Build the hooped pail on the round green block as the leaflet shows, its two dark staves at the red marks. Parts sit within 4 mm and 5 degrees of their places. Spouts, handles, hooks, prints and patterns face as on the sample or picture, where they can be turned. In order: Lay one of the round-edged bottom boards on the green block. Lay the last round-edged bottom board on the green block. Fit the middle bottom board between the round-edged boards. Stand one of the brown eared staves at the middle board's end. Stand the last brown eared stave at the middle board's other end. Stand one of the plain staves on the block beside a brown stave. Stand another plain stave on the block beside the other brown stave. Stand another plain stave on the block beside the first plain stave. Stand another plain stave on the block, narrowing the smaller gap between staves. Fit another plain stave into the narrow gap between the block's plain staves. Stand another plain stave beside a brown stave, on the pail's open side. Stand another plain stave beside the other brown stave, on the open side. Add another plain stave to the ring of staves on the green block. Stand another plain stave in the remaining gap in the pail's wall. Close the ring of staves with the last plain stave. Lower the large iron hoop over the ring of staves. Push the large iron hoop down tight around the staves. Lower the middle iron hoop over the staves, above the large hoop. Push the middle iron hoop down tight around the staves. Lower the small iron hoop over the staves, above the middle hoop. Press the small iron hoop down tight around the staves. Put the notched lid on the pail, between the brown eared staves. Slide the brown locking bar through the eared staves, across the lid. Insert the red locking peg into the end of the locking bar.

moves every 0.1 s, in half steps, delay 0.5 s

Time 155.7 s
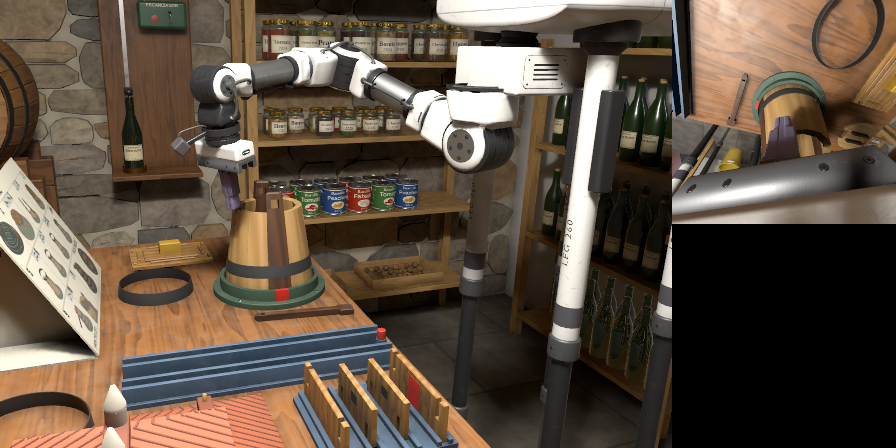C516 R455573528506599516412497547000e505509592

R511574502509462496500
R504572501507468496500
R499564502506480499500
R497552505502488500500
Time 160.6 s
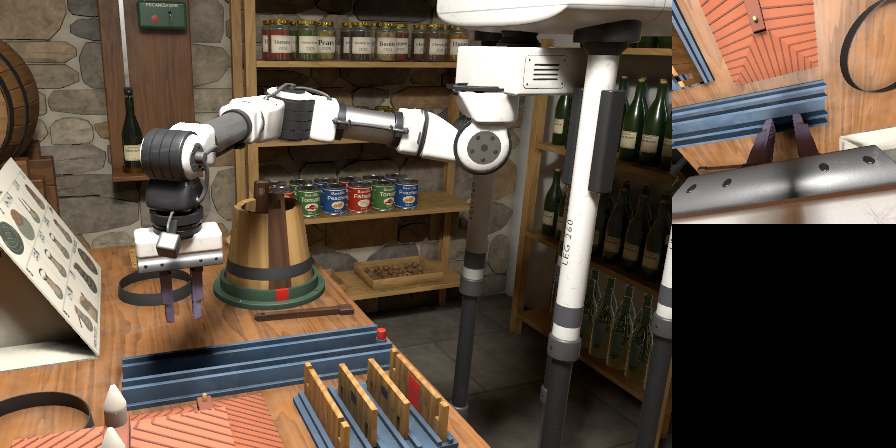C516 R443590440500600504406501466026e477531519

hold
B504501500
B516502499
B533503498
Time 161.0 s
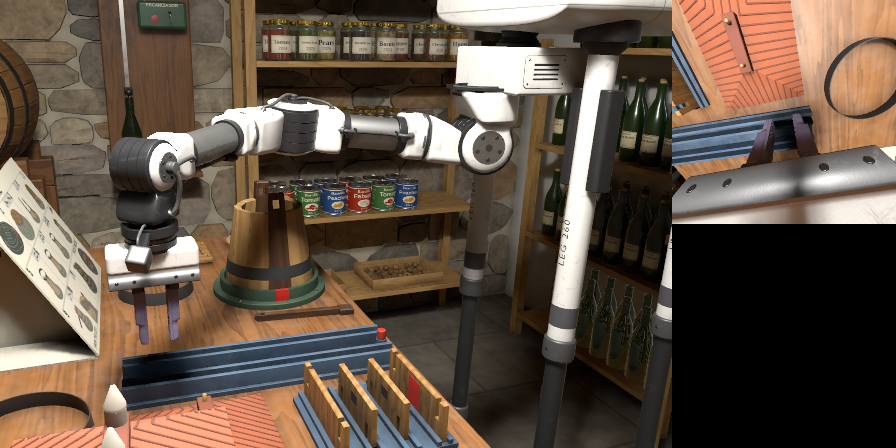C516 R440593432501600500406501465026e478533514

B547503497
R496508499 B553503496
B550503496
B540503497
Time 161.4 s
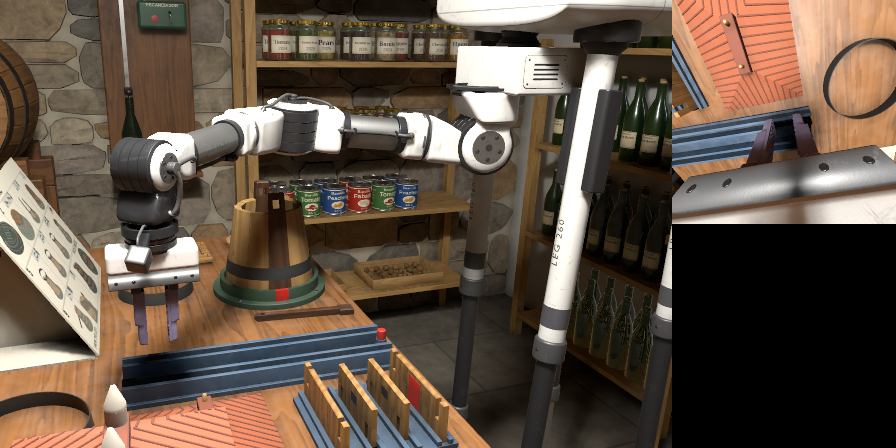C516 R439592431500600500406500466026e476533513

B523502499
hold
hold
hold
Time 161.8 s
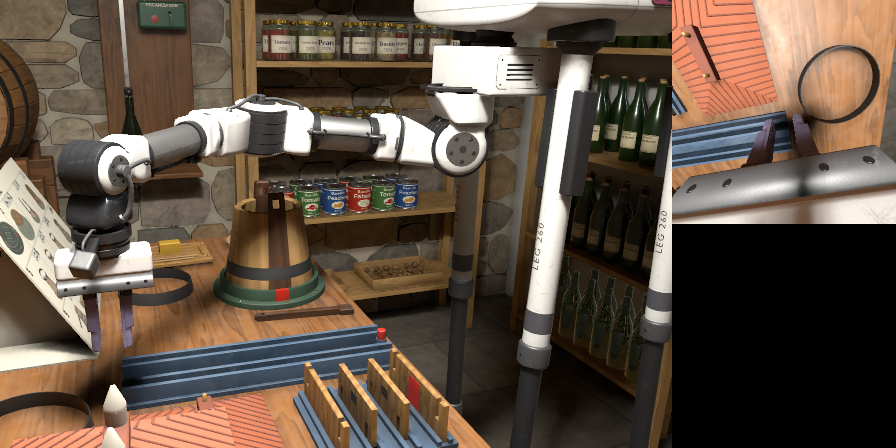C516 R421593426500600500406500466026e458533507

hold
hold
hold
hold
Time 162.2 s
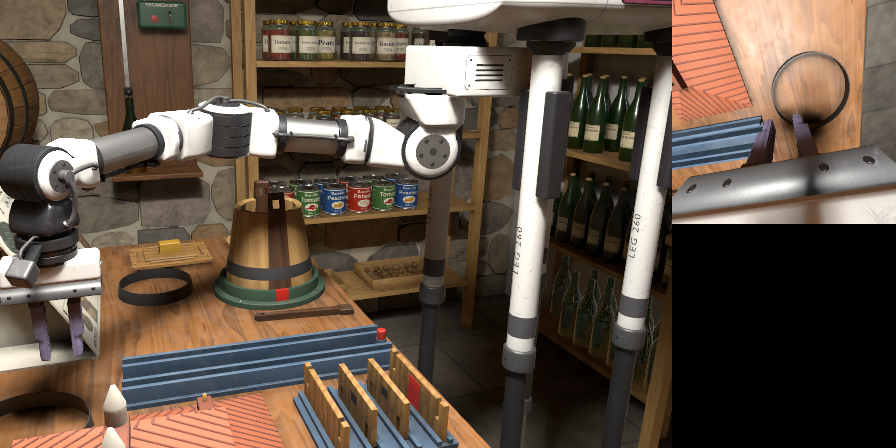C516 R412593423500600500406500467026e452533504

R507518502503500489500
R511536503507500480500
R509542502507500480500
R504530501505500486500
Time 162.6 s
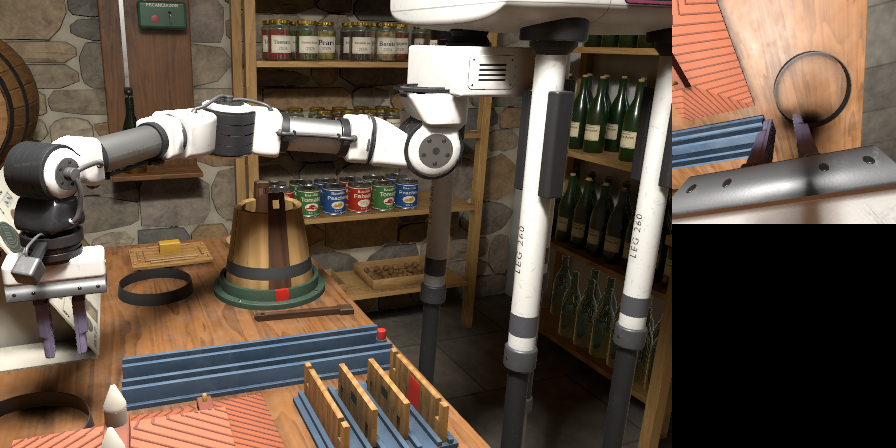C516 R413593423500600500406500467026e452533505

R502516501
hold
hold
hold
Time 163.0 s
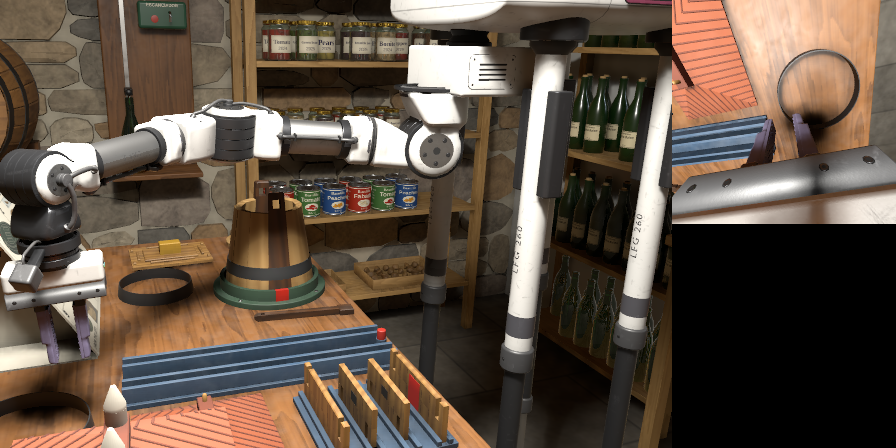C516 R414597423509600503406509467026e453537500

hold
R504524501
R509552504
R512576505
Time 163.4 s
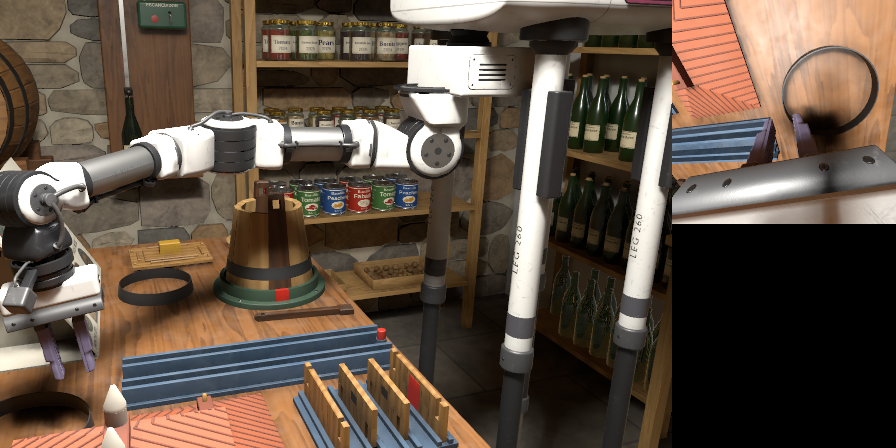C516 R415600423513599504407514467026e453539499

R512578505
R509564504
R505544503
R502522500
hold
R500500500
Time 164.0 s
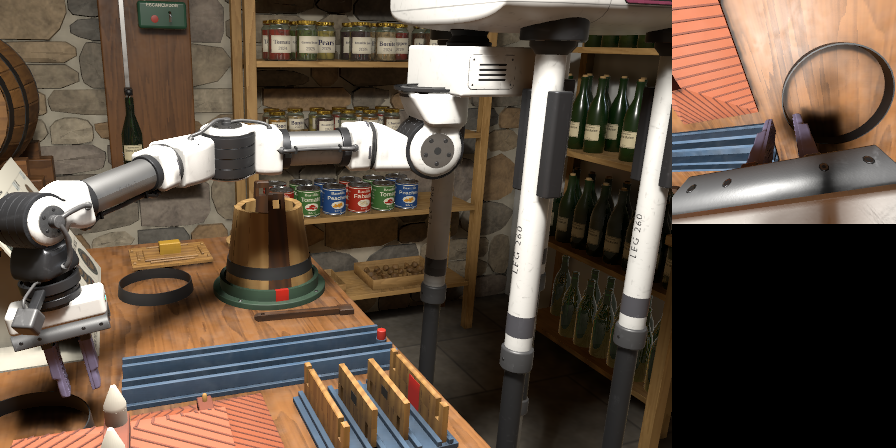C516 R416611424513599504407514467026e453545500

R500498502500500500474
hold
hold
hold
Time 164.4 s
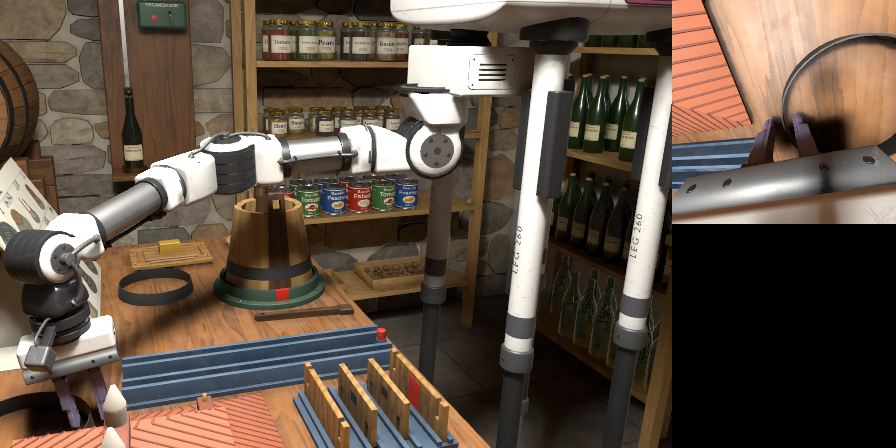C516 R417619424513599504407514467026e453548500

hold
hold
hold
hold
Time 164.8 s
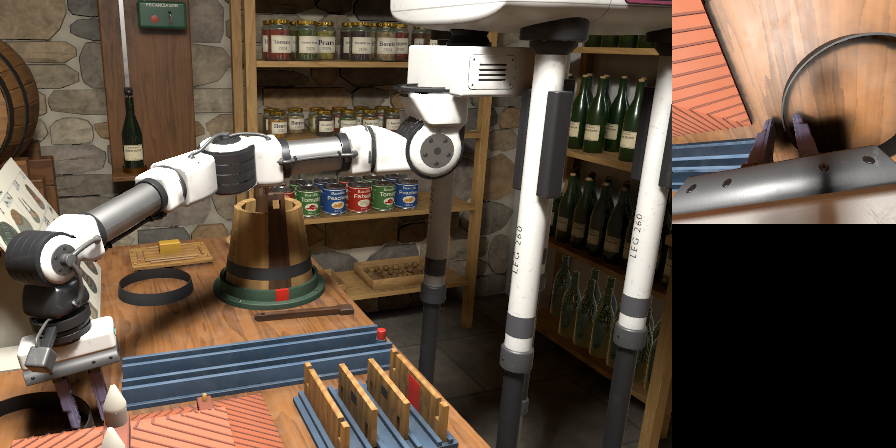C516 R417619425513599504407514467023e453548501

R500480498
R500456502
R505424513
R514408532
R525408560
